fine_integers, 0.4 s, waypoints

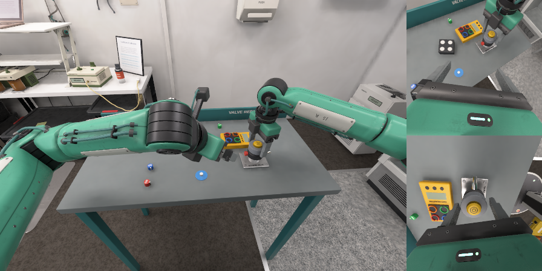R 596 -205 78, -1 1 -100, -96 -29 0, 72. L 480 -36 185, 54 -41 -74, -61 -80 0, 110. Camera 141 -2 511, 77 -1 -64, -1 -100 0
59581,-20526,7763,-25181,18692,182,7163,47990,-3610,18519,25892,-8770,10067,11000

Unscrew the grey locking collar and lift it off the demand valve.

59582,-20526,7763,-14428,27854,117,7162,48003,-3615,18494,25749,-8820,10191,11000
